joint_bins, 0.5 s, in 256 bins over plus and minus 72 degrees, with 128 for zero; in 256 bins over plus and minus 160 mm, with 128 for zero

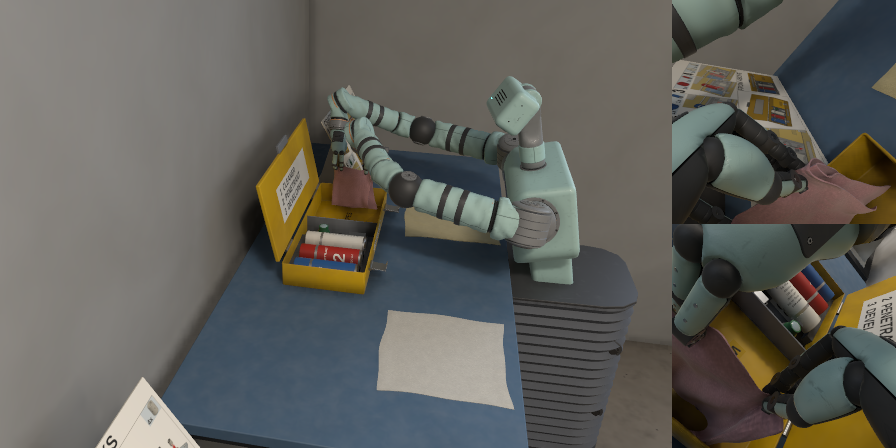R joints 95 44 -41 52 141 -122 -17, 638 -174 148, 0 -9 -100, -1 100 -9, 0, tips 12 33 104, 18 41 105, 2 39 104. L joints 110 18 -64 56 131 -74 -10, 553 -175 148, 0 -10 -99, -1 99 -10, 0, tips 12 -31 105, 18 -42 105, 5 -43 106. Torso joints 156. Base. Camera 336 1587 946, 15 -86 -49, -98 -18 2

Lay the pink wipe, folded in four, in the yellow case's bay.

127 122 122 131 118 131 132 0 128 128 128 128 128 128 128 128 128 114 138 131 146 120 143 122 0 128 128 128 128 128 128 128 128 128 128 128 128 128
